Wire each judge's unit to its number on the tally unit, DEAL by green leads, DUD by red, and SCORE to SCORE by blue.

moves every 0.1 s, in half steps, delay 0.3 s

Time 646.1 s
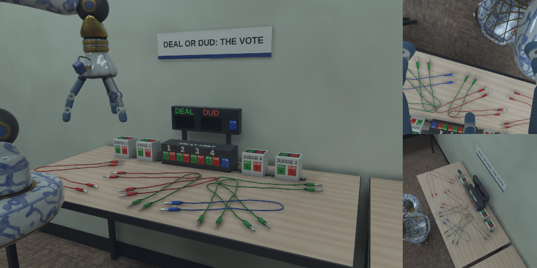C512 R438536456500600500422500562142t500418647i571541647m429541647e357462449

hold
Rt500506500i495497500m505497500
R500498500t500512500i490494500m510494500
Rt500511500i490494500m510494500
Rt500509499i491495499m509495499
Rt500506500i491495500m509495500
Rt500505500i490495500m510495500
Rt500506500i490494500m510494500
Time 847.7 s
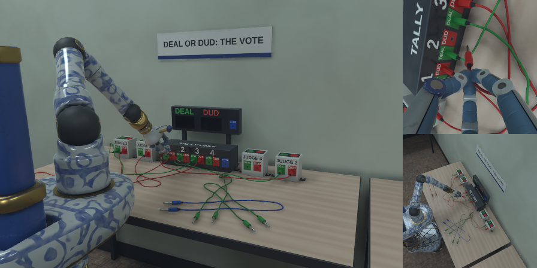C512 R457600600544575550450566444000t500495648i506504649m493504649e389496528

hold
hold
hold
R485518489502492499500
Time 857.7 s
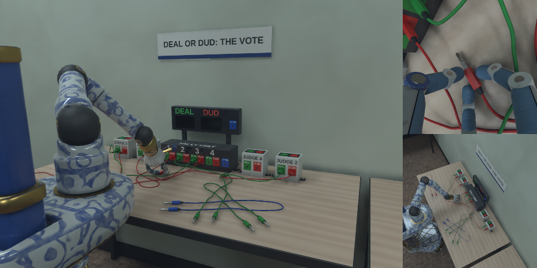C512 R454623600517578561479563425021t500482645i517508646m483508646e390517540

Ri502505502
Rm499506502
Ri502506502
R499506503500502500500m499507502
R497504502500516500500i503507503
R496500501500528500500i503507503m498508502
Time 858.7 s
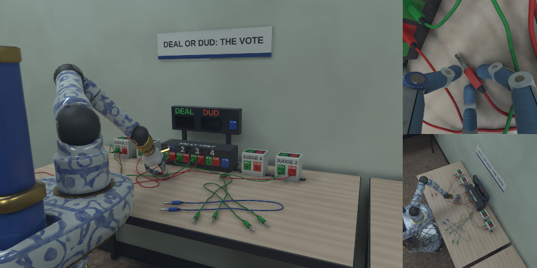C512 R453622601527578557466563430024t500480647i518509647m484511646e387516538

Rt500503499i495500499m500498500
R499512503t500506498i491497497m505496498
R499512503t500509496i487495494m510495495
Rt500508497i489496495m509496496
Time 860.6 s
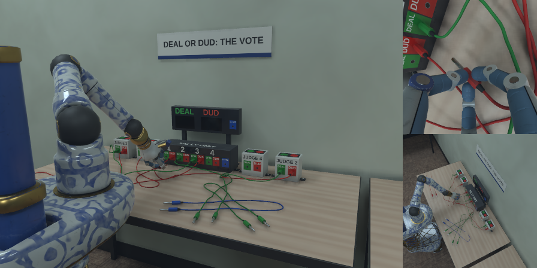C512 R453617601533578553459563434009t500489643i512504645m488505644e387509535

R532460505506494498500i487498493
R555466513505494497500
R567484524505494497500
R563500532506492498500t500501500m513498494
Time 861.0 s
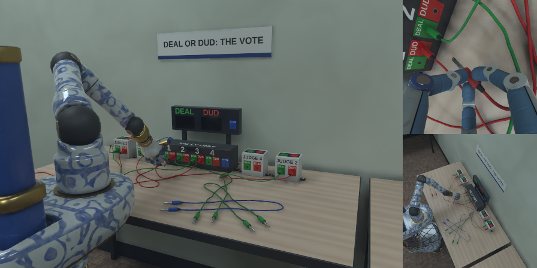C512 R456611601532576556461565434009t500489643i512505645m488505644e389506534

R548514530506494498500
R531524524
R517524517
R508520509m513499494
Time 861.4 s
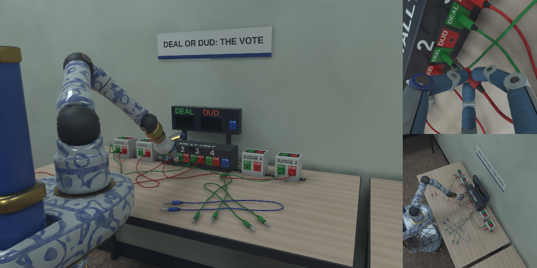C512 R468610607531574560465567435009t500489644i512505644m488505644e396507538

R502512503
R500506500i487498494
hold
Rt500500499i486498493m514498493
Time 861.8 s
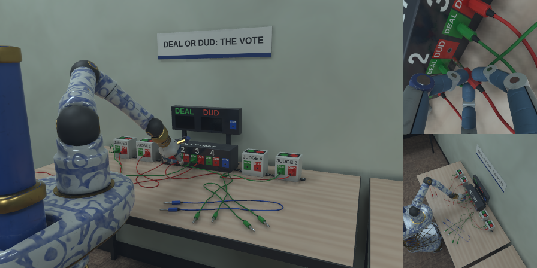C512 R472615610531573561466568435009t500489644i512505645m488506644e400514542

Rt500499500
R502498503498498494500
R510498510495498489500
R512500514493498486500
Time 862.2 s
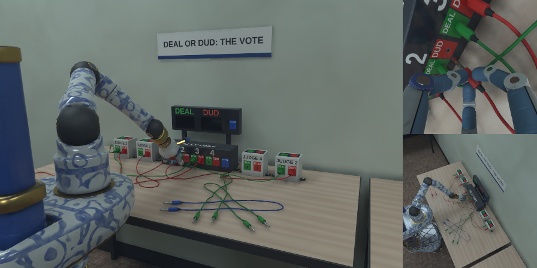C512 R472615610531573561466568435009t500489643i512505645m488506644e400515542

R509500513493498483500
R505498514495500486500t500505498i489496494m510496495
R506498515
R506500515499500498500
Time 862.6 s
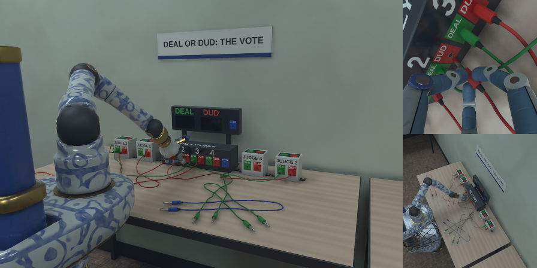C512 R474615612537572558474568432009t500489644i512505645m488506644e398517543

R505500511i488496494m511496495
R503498508
hold
R501500502t500503499
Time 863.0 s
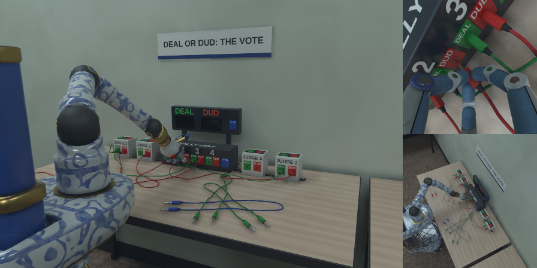C512 R475615615539572557476568431008t500491643i512504645m488505644e399518543

hold
hold
R504500502507500514500t500507497i483493491m516492491
R507502503514500527500t500508496i482492490m517492490
R509502503517500532500i481492490m517491490
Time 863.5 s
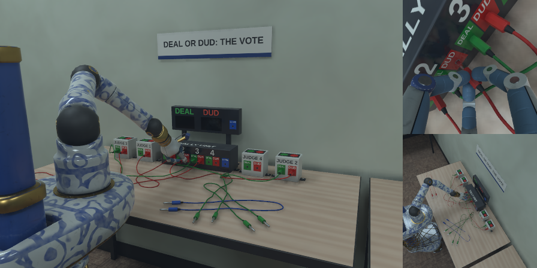C512 R475615615539572557476568431007t500492643i512504645m488506645e400518543

R508500502515500529500t500506497i482493490m517493490
R503498505503500508500
R501500509490500482500
R497500509486500469500
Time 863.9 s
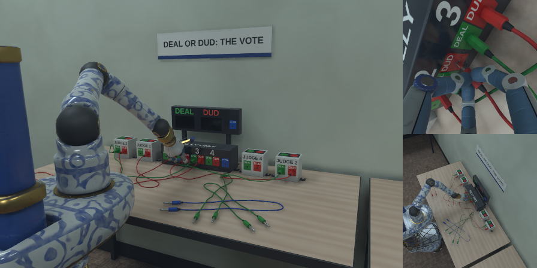C512 R476615616526572564463569437003t500495642i511503644m489503644e407515544

R498500511487500470500i482492489
R503500508498500494500m518493490
R506500505509500516500
R508500504510500518500
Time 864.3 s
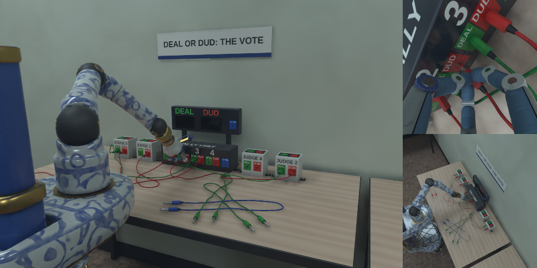C512 R476615617537572558473568432002t500496641i511504645m489503644e403517544

hold
R501500502
hold
hold
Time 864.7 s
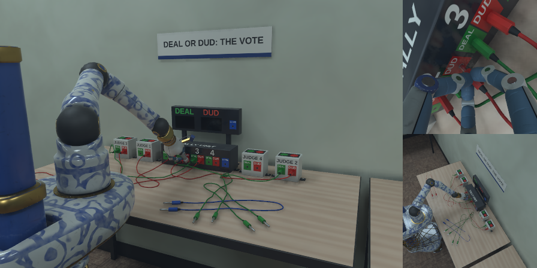C512 R476615618530572562467569435002t500496641i511503645m489503644e407516544

Rt500500499i487496493m512497494
R498500501t500491503i498502499m502503499
R497498499t500484505i506507502m494507502
R497502495i508508502m493508502
R492508488511500495500t500491503i508509502m492508503
R490510485525500487500i505505501m493507502
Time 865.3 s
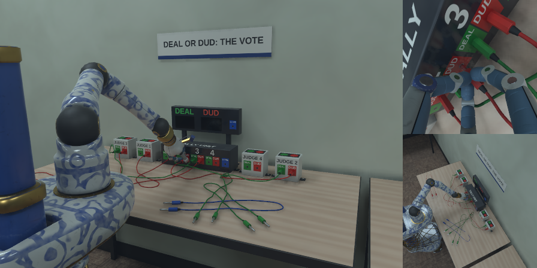C512 R476614618530572562467569435009t500488644i512504645m488504644e407516544

R488510482532500483500i501501500
R488510479535500481500m494508502
R490510478535500481500
R490510478534500482500t500503500i498499500m499504502
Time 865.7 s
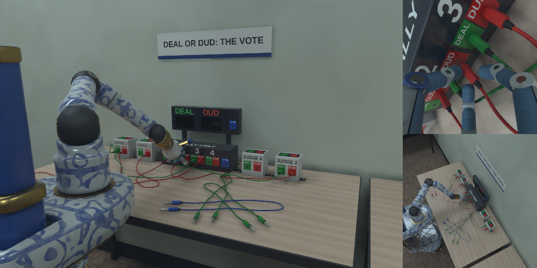C512 R475616615535561571472580446025t500480647i519511647m483507646e394528545

R492510481534500482500t500505498i496497498m504500499
R493510486531500481500t500513494i485491492m515494493
R496506491521500488500t500502499i498499499m502501499
Rt500507497i491496496m509497496
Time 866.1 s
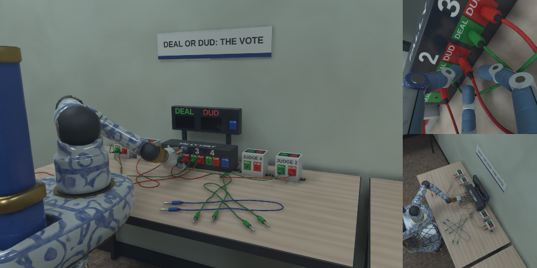C512 R473617611541536584483593468021t500482647i516509646m483508646e382549542

Rt500493503i507505504m494504504
Rt500497503i505503504m496503504
Rt500499503i502502504m498501504
Ri499500502
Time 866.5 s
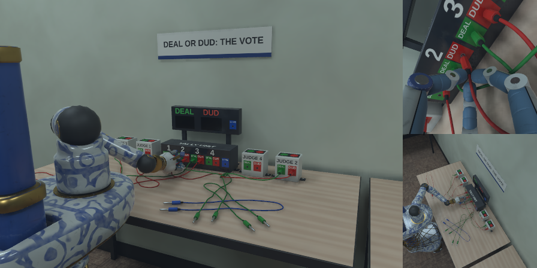C512 R473617610543526586488596477006t500488644i509505643m491505643e379557540

Rt500505500i497498500m502498501
Rt500501500i498499500m500499500
Rt500510495i487493493m512493493
Rt500502500i498500500m502499500
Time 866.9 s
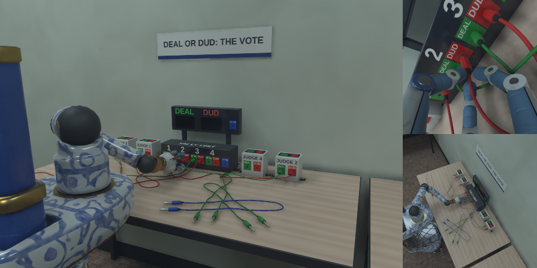C512 R473617610543526586488596477010t500487647i512506647m489506646e379557540

Rt500506497i492496496m508496496
Rt500515491i482490487m517491488
Rt500522486i473485479m525486480
Rt500520488i476487482m522488483
